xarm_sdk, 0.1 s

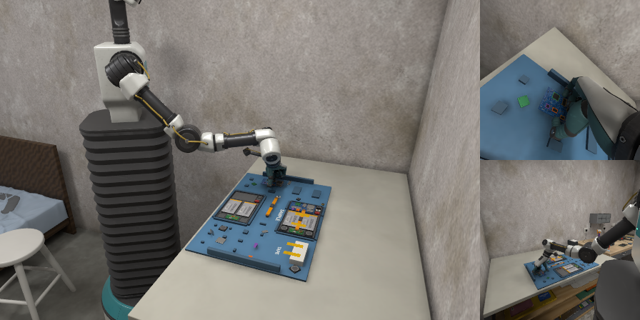R 567 -231 12, 0 0 -100, 50 86 0, 31, tips 15 15 110, 16 78 109, 6 43 71, -10 41 63, -21 40 56. Base. Camera 225 -1459 682, 15 90 -40, 99 -16 0
arm.set_servo_cartesian([566.6, -231.0, 11.5, 180.0, 0.0, 149.9])
arm.set_gripper_position(273)
arm.move_thumb(15.3, 14.8, 110.2)
arm.move_index(15.7, 77.9, 108.8)
arm.move_middle(6.3, 43.5, 71.3)
arm.move_ring(-9.7, 40.6, 62.5)
arm.move_little(-21.3, 39.7, 56.4)
base.move(0.0, 0.0, 0.0)

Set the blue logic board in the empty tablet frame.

arm.set_servo_cartesian([565.7, -231.8, 14.6, 180.1, -0.1, 149.9])
arm.set_gripper_position(143)
arm.move_thumb(15.3, 17.8, 109.2)
arm.move_index(15.7, 74.9, 107.8)
arm.move_middle(6.3, 43.5, 69.0)
arm.move_ring(-9.7, 40.6, 60.2)
arm.move_little(-21.3, 40.6, 54.4)
base.move(-0.3, 0.0, 0.0)
